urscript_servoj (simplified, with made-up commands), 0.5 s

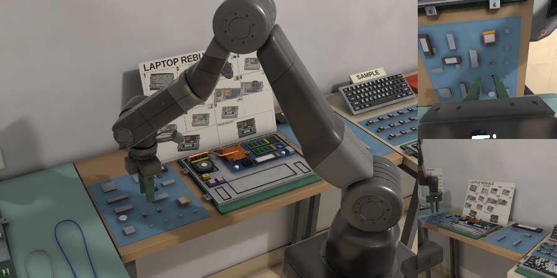R joints -48 45 84 0 51 137, 457 344 61, 0 0 -100, -100 -1 0, 30. Torso joints 433. Base. Camera -507 653 835, 76 -38 -52, -45 -89 -1
servoj([-0.8382, 0.7889, 1.4587, -0.0011, 0.8890, 2.3993])
rq_move(186)
set_torso([0.433])
set_base([0.000, 0.000, 0.0000])

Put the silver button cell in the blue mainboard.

servoj([-0.9314, 0.8849, 1.3180, 0.0034, 0.9288, 2.4892])
set_base([0.000, 0.000, 0.0002])
